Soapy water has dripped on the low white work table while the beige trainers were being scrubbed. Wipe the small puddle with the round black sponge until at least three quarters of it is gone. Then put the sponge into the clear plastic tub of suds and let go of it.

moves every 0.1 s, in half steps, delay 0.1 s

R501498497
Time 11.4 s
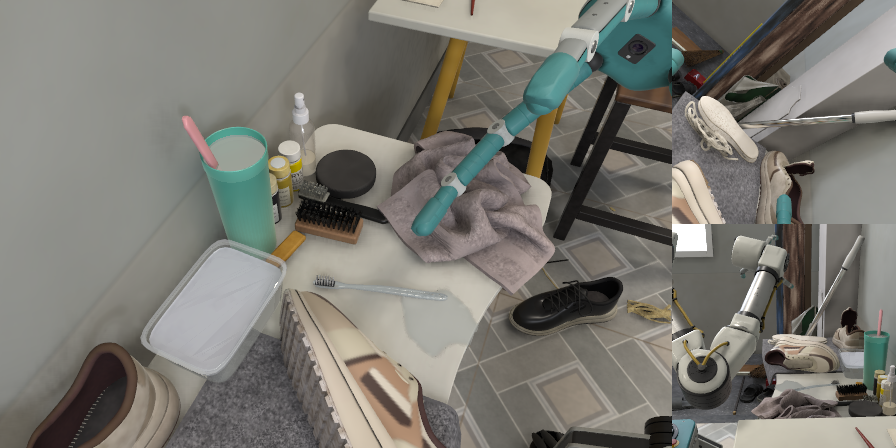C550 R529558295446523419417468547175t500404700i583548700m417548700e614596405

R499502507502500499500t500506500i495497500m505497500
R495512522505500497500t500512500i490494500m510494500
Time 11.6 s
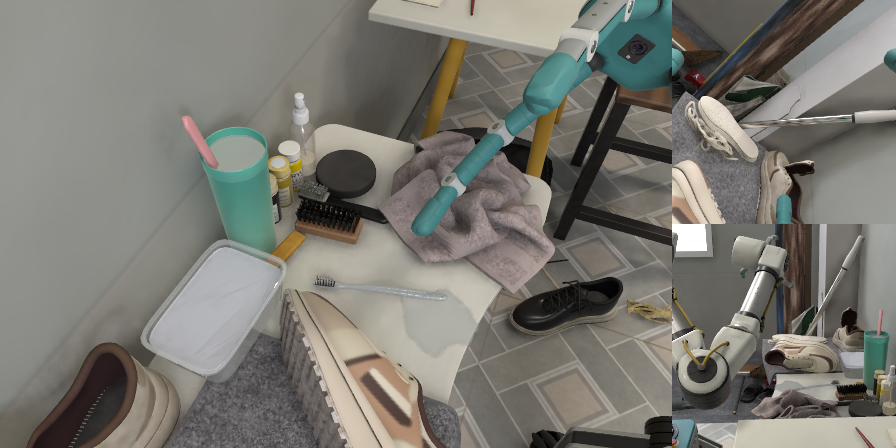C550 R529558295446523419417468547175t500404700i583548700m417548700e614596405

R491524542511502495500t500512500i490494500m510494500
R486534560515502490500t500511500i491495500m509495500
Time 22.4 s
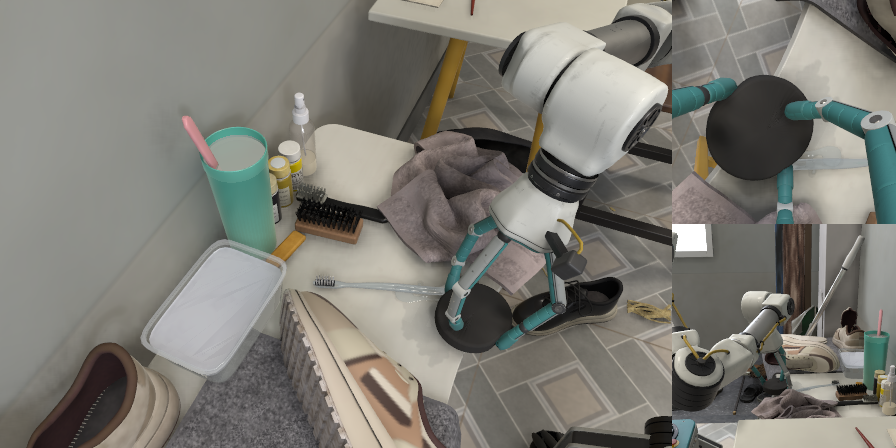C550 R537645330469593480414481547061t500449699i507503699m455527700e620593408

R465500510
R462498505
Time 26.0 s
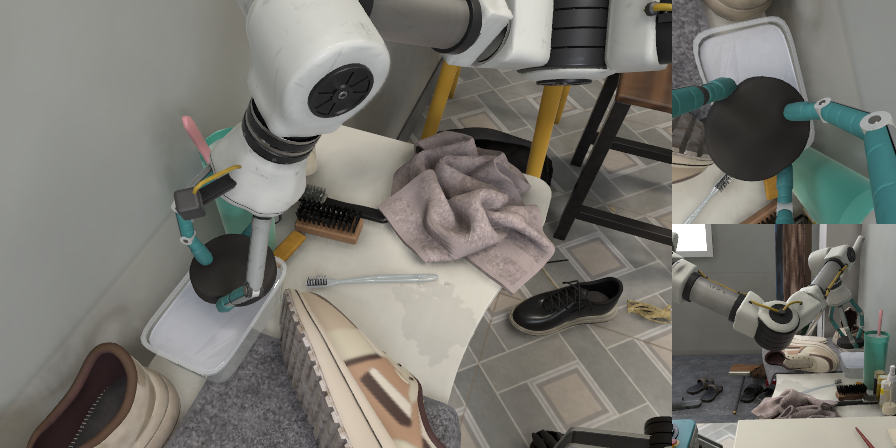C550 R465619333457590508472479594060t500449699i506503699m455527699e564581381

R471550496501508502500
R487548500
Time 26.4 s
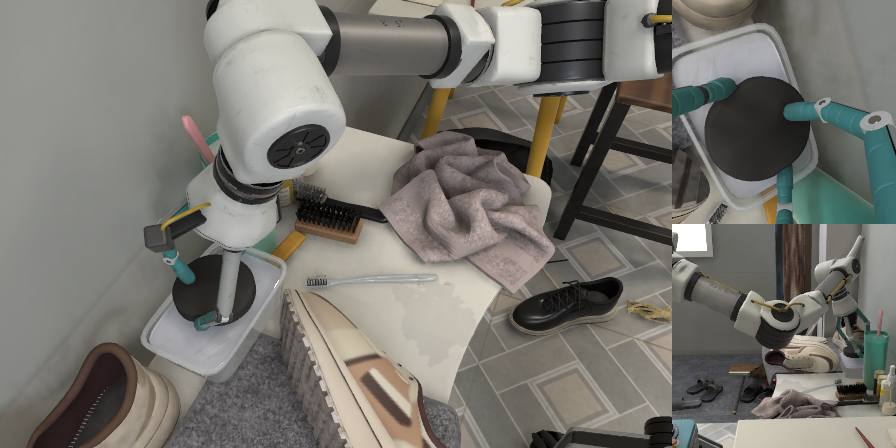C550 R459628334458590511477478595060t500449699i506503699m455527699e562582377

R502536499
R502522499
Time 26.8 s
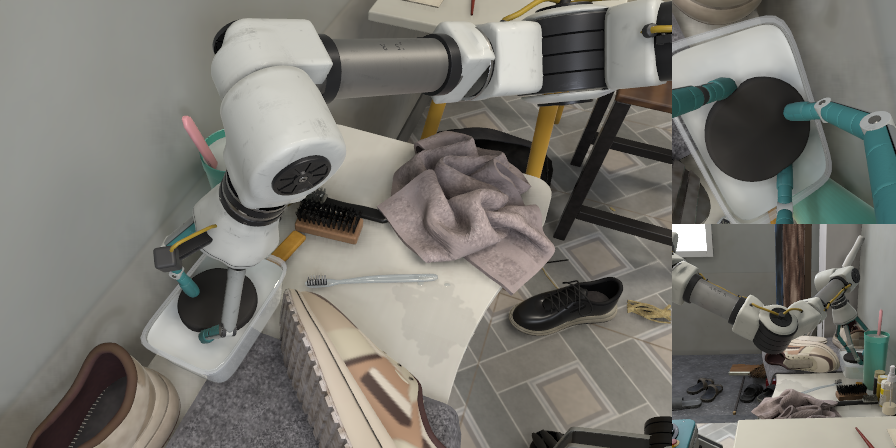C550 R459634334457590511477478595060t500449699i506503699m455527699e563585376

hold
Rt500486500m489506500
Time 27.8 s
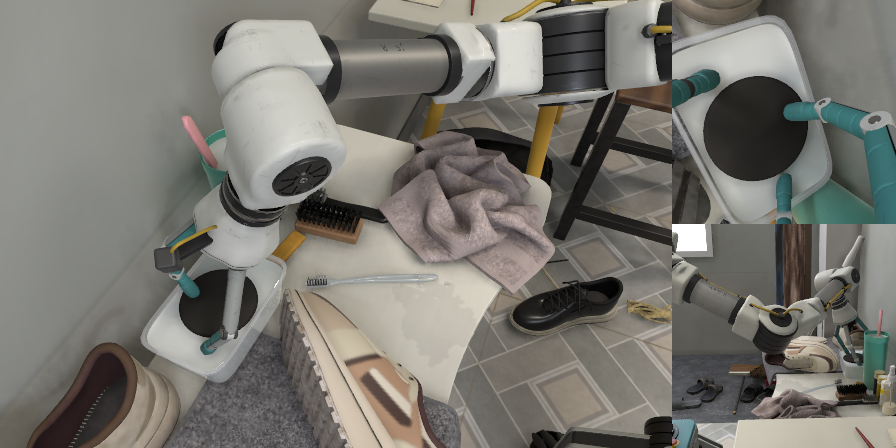C550 R459634334457590511477478595078t500435699i506503699m444532700e563585376

R503484496
R507466497
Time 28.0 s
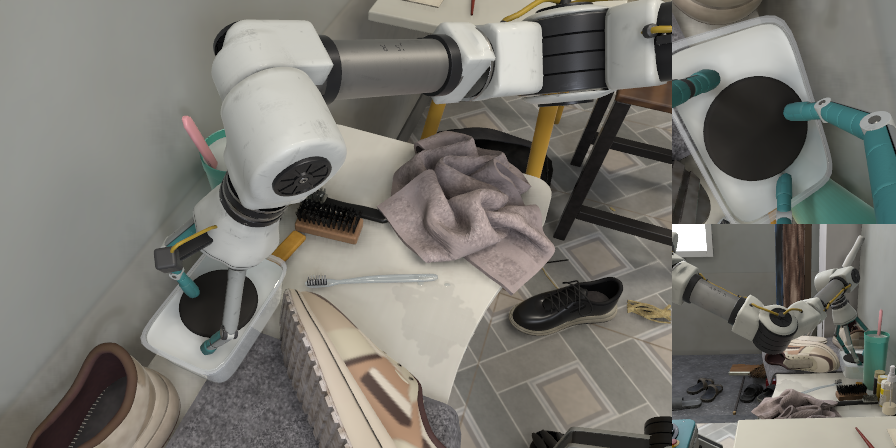C550 R459634334457590511477478595078t500435699i506503699m444532700e563585376

R512446497
R515434495e493482508
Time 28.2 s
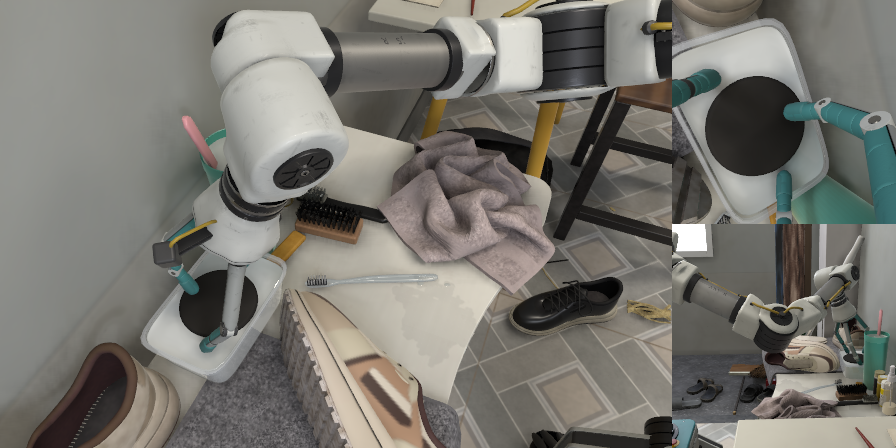C550 R460631333457590511477478595078t500435699i506503699m444532700e563584377

R523426493e493480508
R533420491e494478512
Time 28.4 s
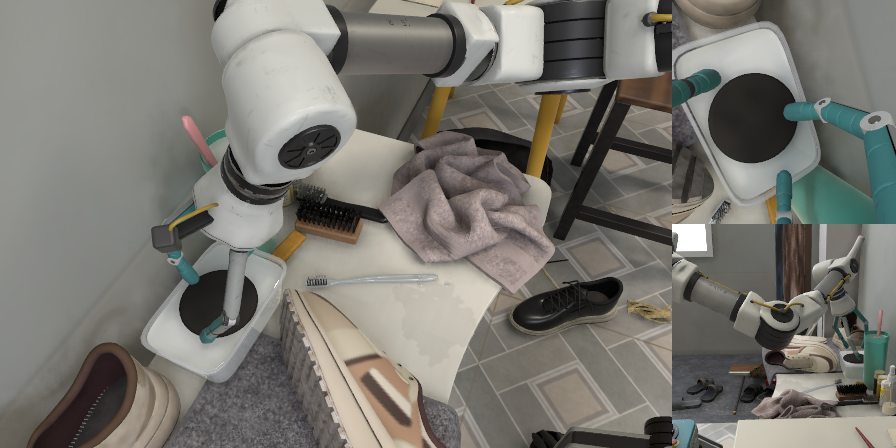C550 R461625333457590510477478595078t500435699i506503699m444532700e562582378

R545412487e496460524
R555410485e495448531
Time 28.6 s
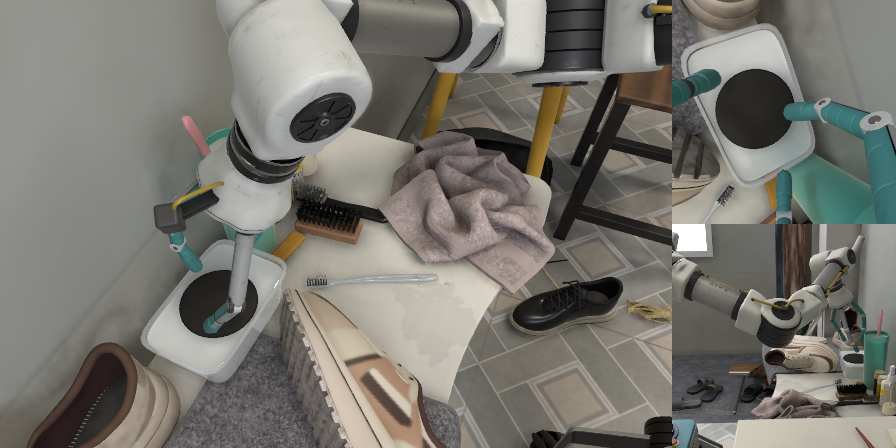C550 R464618332457590510477478595078t500435699i506503699m444532700e562580379

R553414486e495444531
R551426487e497442530
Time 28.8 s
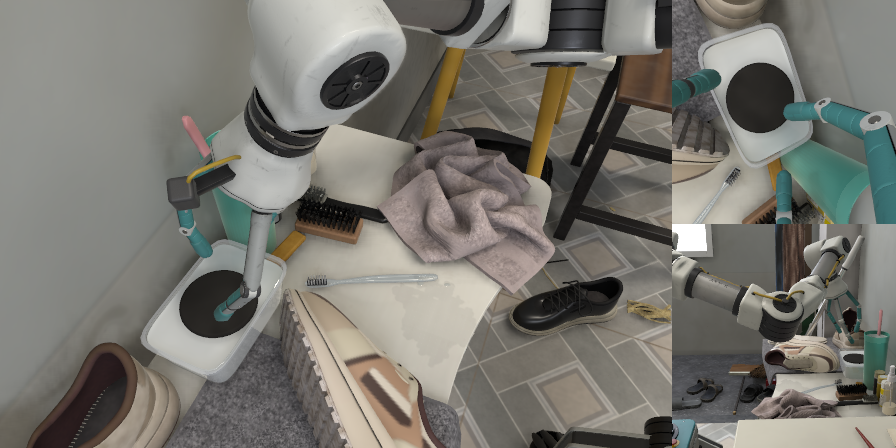C550 R469610331457589511477478595078t500435699i506503699m444532700e562576381

R540440490e498452523
R531454492
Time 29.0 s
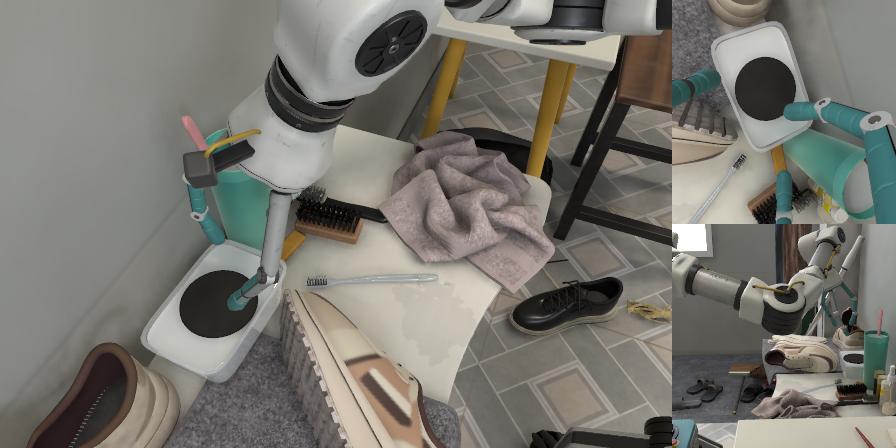C550 R473604330457589511477478595078t500435699i506503699m444532700e561571384

R518474496
hold
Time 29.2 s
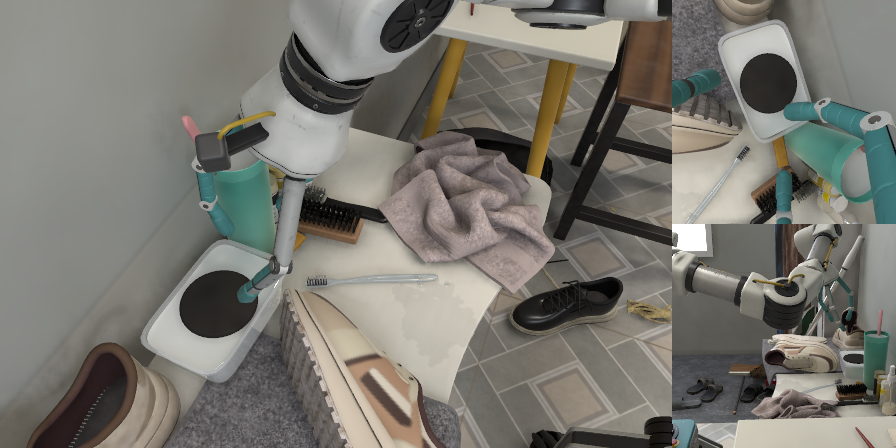C550 R476600329457590511477478595078t500435699i506503699m444532700e561567386

R503496496
hold
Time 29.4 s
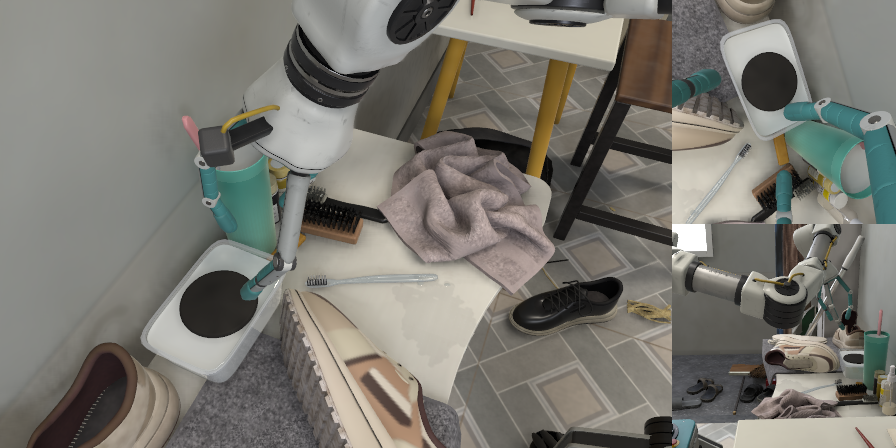C550 R476600330457590511477478595078t500435699i506503699m444532700e561566386

hold
hold
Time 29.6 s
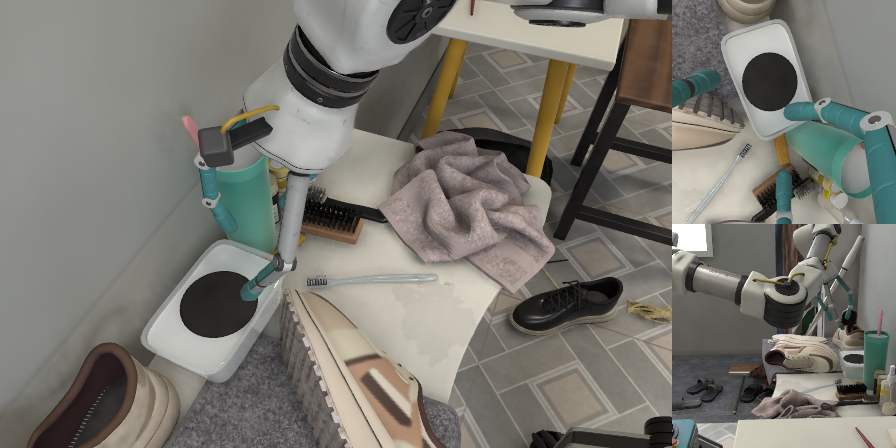C550 R477600329457590511477478595078t500435699i506503699m444532700e561566386

hold
hold
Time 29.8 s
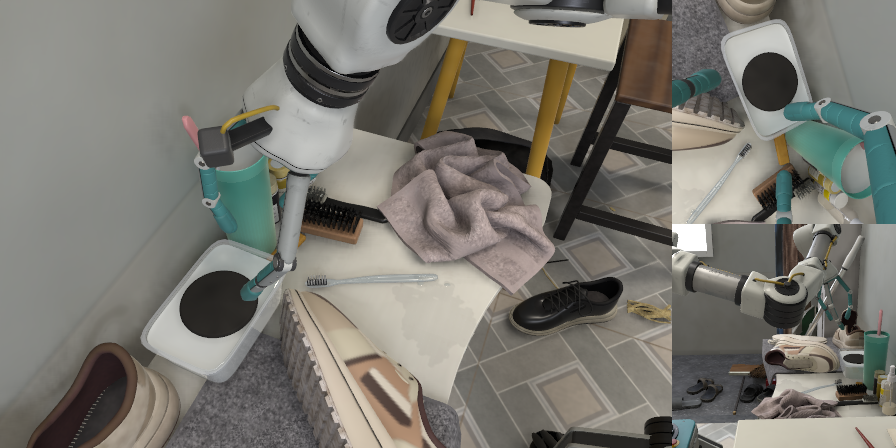C550 R477600329457590511477478595078t500435699i506503699m444532700e561566386

hold
hold
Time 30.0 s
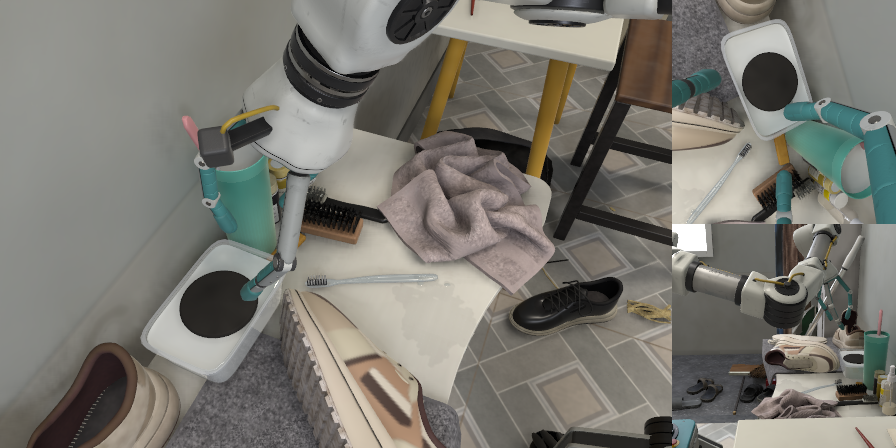C550 R477600329457590511477478595078t500435699i506503699m444532700e561566386

hold
hold
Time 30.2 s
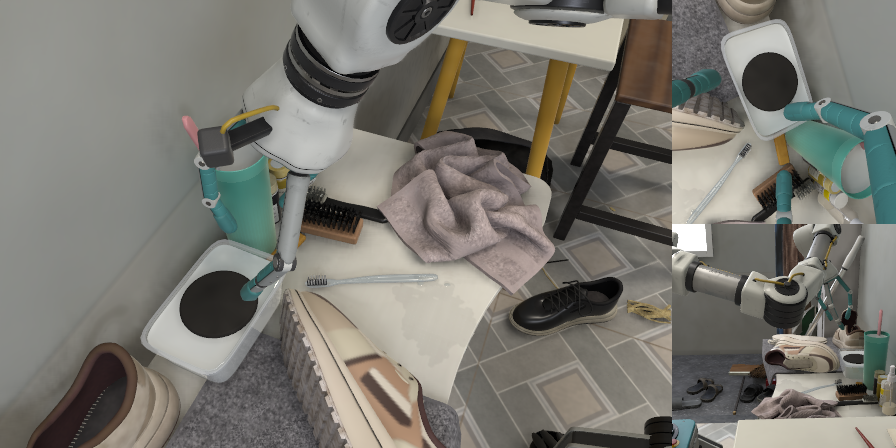C550 R477600329457590511477478595078t500435699i506503699m444532700e561566386

hold
hold
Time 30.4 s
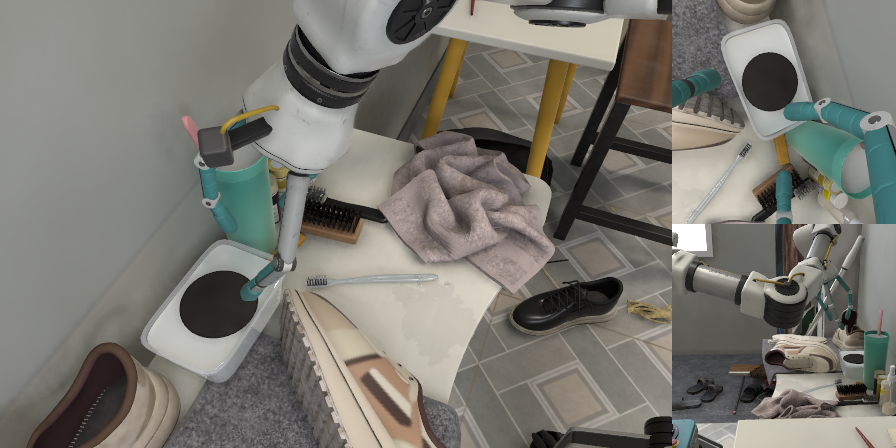C550 R477600329457590511477478595078t500435699i506503699m444532700e561566386

hold
hold
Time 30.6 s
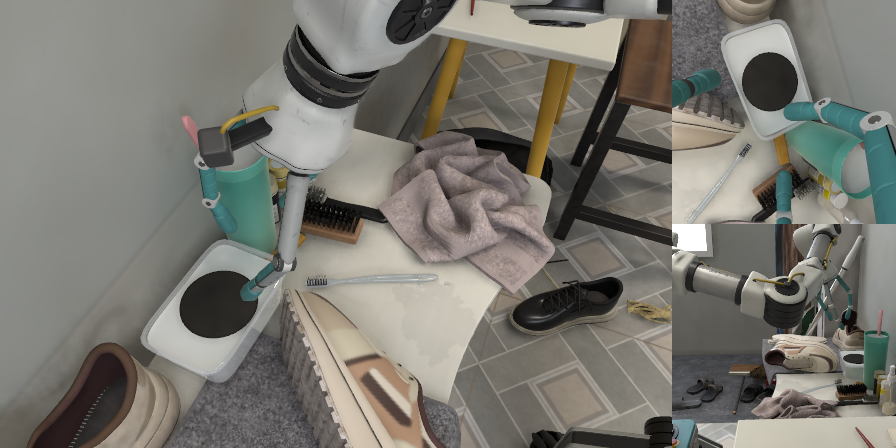C550 R477600329457590511477478595078t500435699i506503699m444532700e561566386

hold
hold
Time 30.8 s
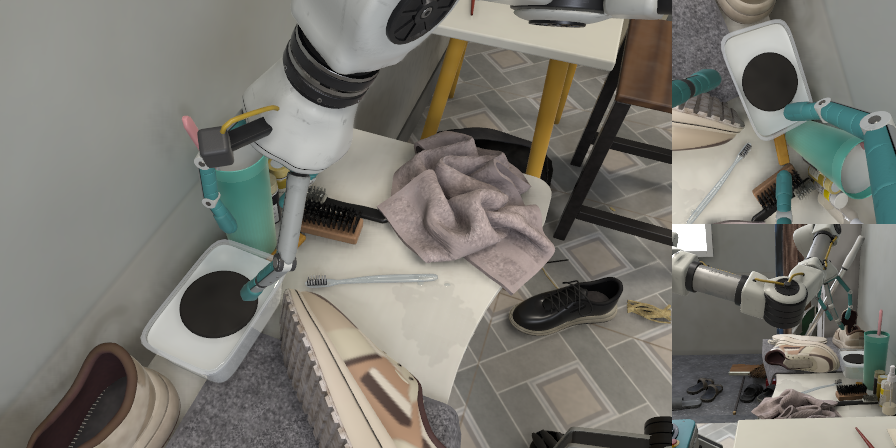C550 R477600329457590511477478595078t500435699i506503699m444532700e561566386

hold
hold
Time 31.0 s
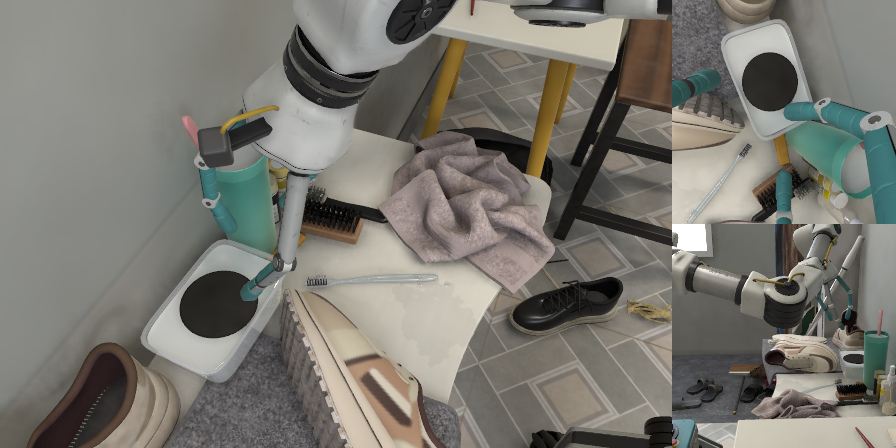C550 R477600329457590511477478595078t500435699i506503699m444532700e561566386

done
